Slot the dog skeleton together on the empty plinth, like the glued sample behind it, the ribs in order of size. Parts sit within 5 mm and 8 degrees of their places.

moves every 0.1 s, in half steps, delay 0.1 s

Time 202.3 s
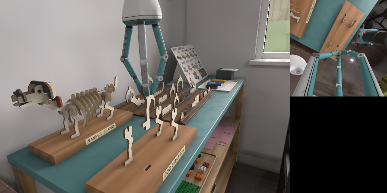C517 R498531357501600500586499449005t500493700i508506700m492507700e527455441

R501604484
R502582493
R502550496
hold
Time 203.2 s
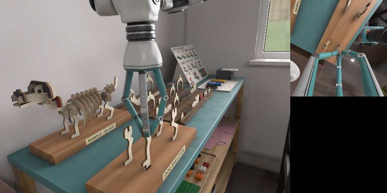C517 R498552353501600499586499449005t500493700i508506700m492507700e526466437

R502500499
R501500502
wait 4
R503498498502502499500
R502498499503504498500
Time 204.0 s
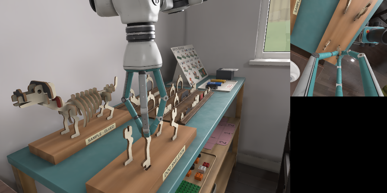C517 R498552354501600499586499449005t500493700i508506700m492507700e526466437

R500500497
R500502497
R503506498
R503508498
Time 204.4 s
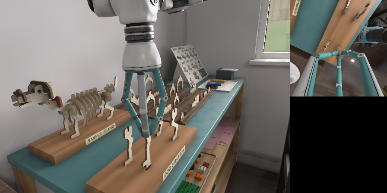C517 R497552354502600501585499447005t500493700i508506700m492507700e526466436

R502510499
R502510499
hold
hold
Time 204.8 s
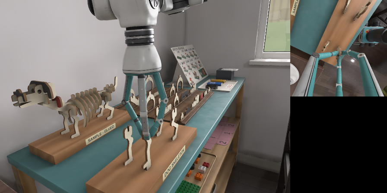C517 R498554354502600501585499447005t500493700i507506700m492506700e526467436

R502502499
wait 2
R502504499
R500506497
R502508499
R502510499
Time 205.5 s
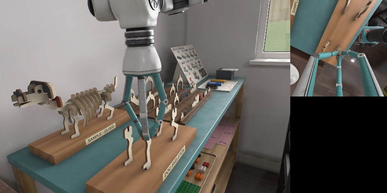C517 R497554354502600500585499447004t500493700i507506699m493506699e526467436

R502510499
Rt500505498i502497501m498497501
Rt500508497i503496501m497495502
Rt500511495i504494501m496494502
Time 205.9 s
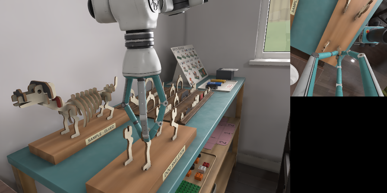C517 R497555354502600501585499447005t500492700i507507700m493507700e526468436

Rt500515493i503491499m497491500
Rt500517492i503489498m499488498
Rt500519492i502486497m500486496
R503504498
R503506498
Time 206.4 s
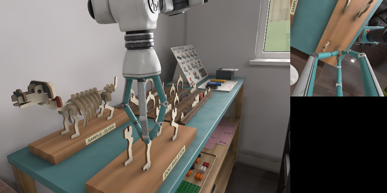C517 R497555354502600501585499447006t500494698i509507700m492507700e526468436

R503510498t500503500i498497500m501497499
R502512499t500506501i497495500m502494499
Rt500508500i497492499m503492498
Rt500513497i496490498m503490498
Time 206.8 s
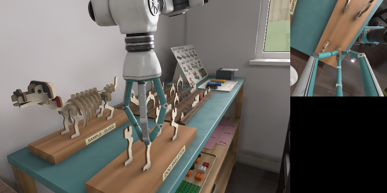C517 R497557354502600501585499447006t500492701i508507700m492507700e526469435

R503500498t500517494i497489497m503488498
R503498498t500519492i498488496m503487498
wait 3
Rt500503498i500499500m500499499
Rt500501499m500499500
R503498498t500500501i501500500m499500500
R505496496t500499500i501500500m499500500
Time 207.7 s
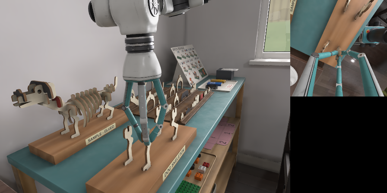C517 R497557354502600501585499447007t500491701i507507700m492507700e526469435

R508492497i502500500m498500500
R508488497t500499499i503501500m497501500
R506484498500498503500t500494500i505502500m495502500
R504482499t500490499i508504500m493503500
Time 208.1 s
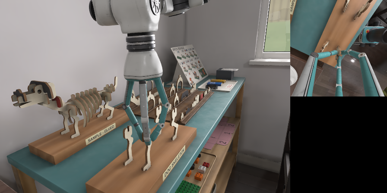C517 R498556354502600501585499447011t500489701i510507700m490507700e526468436

Rt500494499i506502500m495501500
R500492500i502500500m498500499
Rt500501500
hold
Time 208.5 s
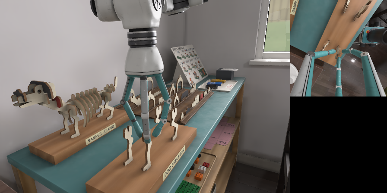C517 R498554354501600500585500448024t500481700i516510700m485509700e526467436

Rt500501500
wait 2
Rt500514499i494496500m506497500
hold
Rt500510499
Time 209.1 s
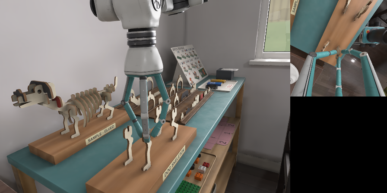C517 R498554354501600500585500448013t500490700i513508700m488508699e526467436

Rt500508498i496497499m503497500
Rt500511496i495495498m504494499
Rt500514495i493492497m505492499
Rt500515494i493490497m506489498
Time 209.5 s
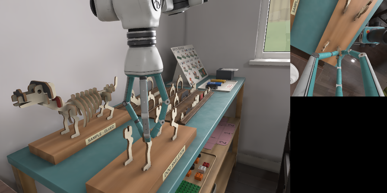C517 R498554354501600500585500448008t500494700i510508700m490508701e526467436

Rt500517493i492488496m506487497
Rt500519492i492486495m506486495
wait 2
R500500497
R500504497
R500510497
R500512497
R502512499
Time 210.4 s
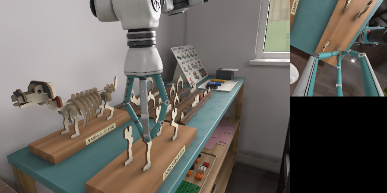C517 R498555354501600500585500448007t500494699i509507700m491507700e526468436

hold
R502504499
hold
R502500499
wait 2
Rt500501500i500499500m500499500
Rt500501500i500500501m501500500
R503502498t500499500i501500500m499500500
R506498498i502500500m498500500
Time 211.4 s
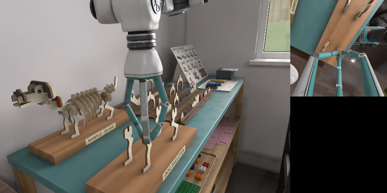C517 R498556354501600500585500448009t500493700i509508700m490508700e526468436

R506478498t500498499i502500499
R506452498i503501500m497501500
R505418504t500490500i506502500m494502500
R506396515t500492500
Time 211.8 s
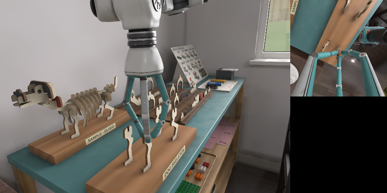C517 R498553354501600500585500448013t500490699i511509700m488509700e526467436

R513404548i503500499m498500499
R523430583i500499499e529456588
R527472612i499499500
R532506629m500499500
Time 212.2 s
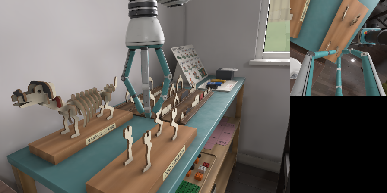C517 R499539360500600500585500448023t500482699i516510699m484510699e528459444

R533528633
R533538633
R535542632
R536542633
